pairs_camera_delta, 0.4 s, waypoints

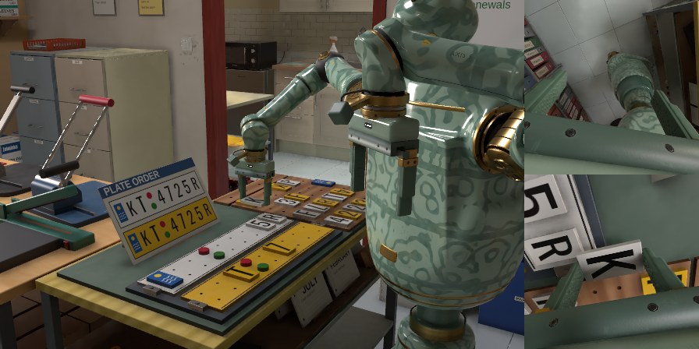R -22 73 1719, 0 96 27, -84 -15 52, 75. L 174 30 860, 1 96 28, -39 -26 89, 110. Base. Camera 629, -1 -96 -28

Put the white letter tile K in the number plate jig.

R: position x=-46 y=+40 z=-137 rotation rx=-0.2 ry=+0.1 rz=-0.4 grip=-10 | L: position x=+0 y=+0 z=+0 rotation rx=+0.1 ry=+0.0 rz=+0.0 | base forward=+0 left=+0 turn_left=+0.0
